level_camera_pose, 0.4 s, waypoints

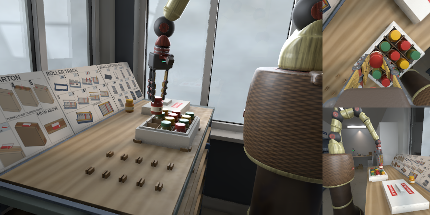R -5 206 976, -5 99 11, 89 -1 47, 40. Base. Camera 395, 1 26 97, 100 -6 0
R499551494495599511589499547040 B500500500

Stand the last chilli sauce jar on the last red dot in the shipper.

R499557492495599510588500547032
